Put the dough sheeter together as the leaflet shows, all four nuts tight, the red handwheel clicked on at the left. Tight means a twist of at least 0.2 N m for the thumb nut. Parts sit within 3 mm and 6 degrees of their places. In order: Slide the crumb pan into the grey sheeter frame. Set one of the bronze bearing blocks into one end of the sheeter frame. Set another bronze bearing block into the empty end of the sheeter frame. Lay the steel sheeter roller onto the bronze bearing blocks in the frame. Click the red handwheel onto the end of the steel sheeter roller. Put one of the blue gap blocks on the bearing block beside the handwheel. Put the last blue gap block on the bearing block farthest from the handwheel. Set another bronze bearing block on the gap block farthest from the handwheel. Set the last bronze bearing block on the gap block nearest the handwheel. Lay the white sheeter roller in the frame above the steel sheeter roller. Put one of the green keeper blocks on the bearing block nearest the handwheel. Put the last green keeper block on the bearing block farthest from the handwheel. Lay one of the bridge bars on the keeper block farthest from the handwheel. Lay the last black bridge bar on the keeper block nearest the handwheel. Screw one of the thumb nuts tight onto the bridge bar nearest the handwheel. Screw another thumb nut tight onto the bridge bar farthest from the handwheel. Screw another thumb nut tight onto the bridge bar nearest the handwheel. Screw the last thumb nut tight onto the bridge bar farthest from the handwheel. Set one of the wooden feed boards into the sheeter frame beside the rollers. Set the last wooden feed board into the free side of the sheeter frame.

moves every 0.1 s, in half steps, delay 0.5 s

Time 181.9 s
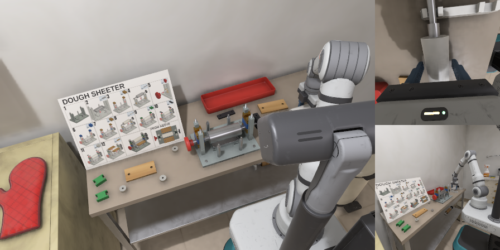C549 R599733455500600500529500404066e579614387

R500498500500500500490
hold
hold
hold
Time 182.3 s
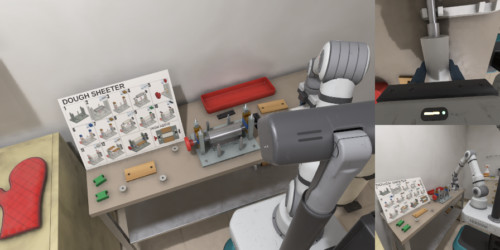C549 R599733455500600500529500404049e579614387

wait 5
R500478500
R498456498
R483436493
R463424487
R441422481
R428426474
R420434471
R416438471
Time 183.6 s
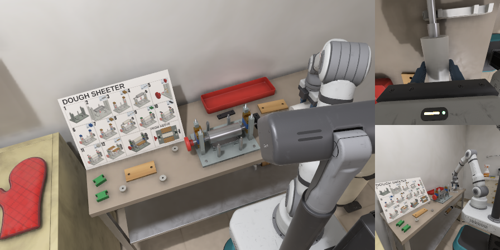C549 R598726454499600500529500404049e577612382

R414442471
R412444471
R410448470
R408452468
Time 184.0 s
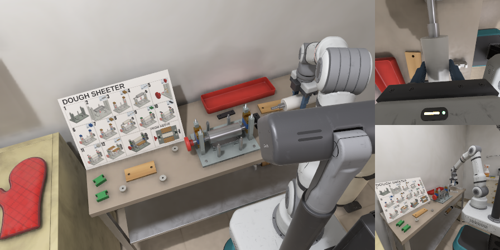C549 R585712450500600500529500404049e572608372

R406456468
R404460468
R402464468
R402470468
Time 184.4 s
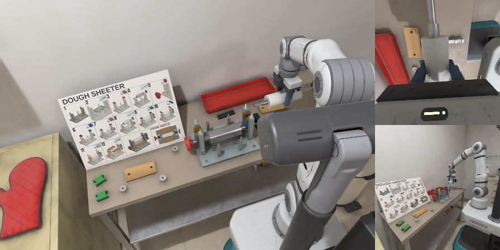C549 R567700444500600500529500404049e567605359

R400480468
R399492465
R402512468
R410534470
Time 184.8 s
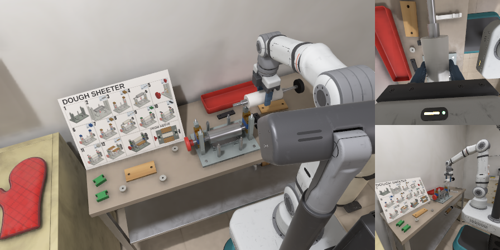C549 R546691437500600500529500404049e565604351

R432560478500500502500
R457574486
R478564494
R492544497
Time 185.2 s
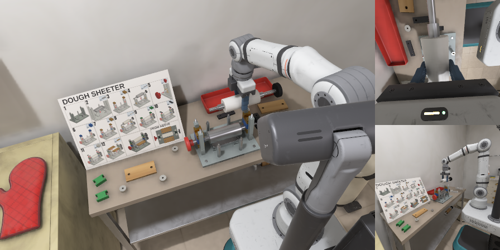C549 R522689428500600500529500404049e563604350

R500520500
R502504500
hold
hold
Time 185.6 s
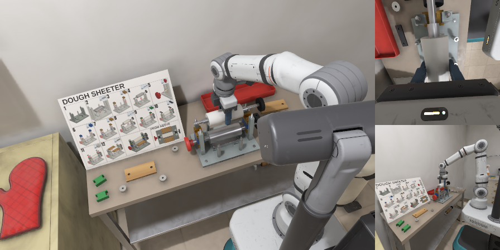C549 R512702425500600500529500404049e560605354

R500498500
R502502498
R502504498
R502504498
R500506500
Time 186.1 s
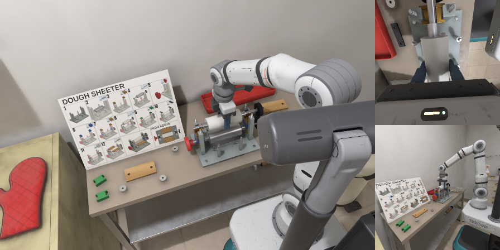C549 R512706425499600500529500404049e558605356

R500506500
R500506500
R500506500
R500506500
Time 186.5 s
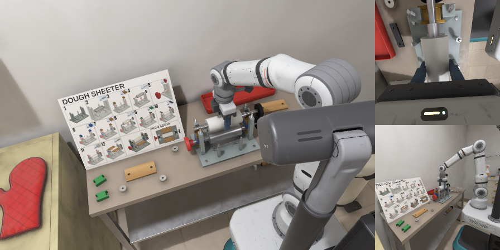C549 R512707425499600500529500404049e558605356

R500506500
R502506500
R502508500
R500506498
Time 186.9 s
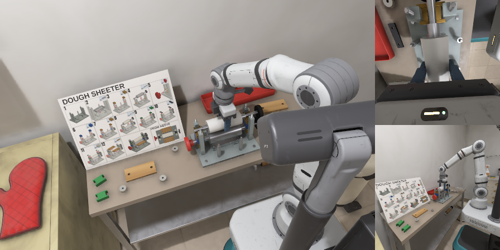C549 R512709425499600500529500404049e558605357

R500502498
hold
R500496500500500500500
hold
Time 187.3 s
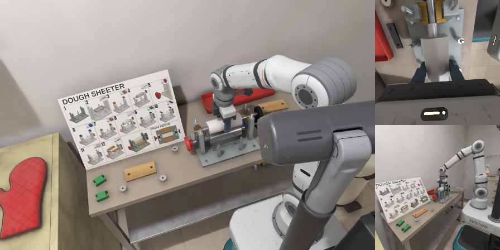C549 R512711425499600500529500404049e557605358

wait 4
R500498500500500500513
R500500500
hold
hold
hold
R500500498
hold
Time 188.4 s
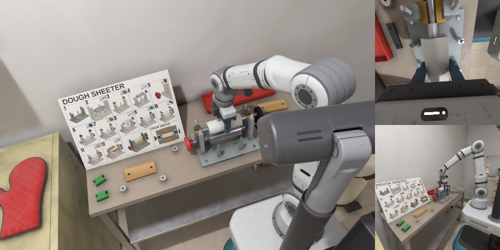C549 R512712425499600500529500404049e557605358

hold
R500496500
R500474500
R500446500
R494422498
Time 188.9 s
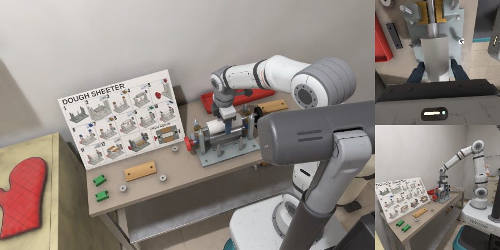C549 R512712425500600500529500404062e557605358

R484412495500498500500
R469428489500488500500
R455454486500476500500
R451474486498468500500
